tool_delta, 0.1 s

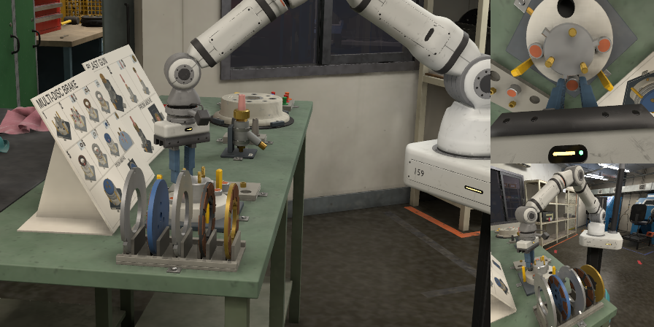R -126 469 1665, -1 100 1, -79 0 -61, 22. Base. Camera 545, 0 25 97, 100 -2 0

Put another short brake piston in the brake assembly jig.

R500500505500500500478 B500500500
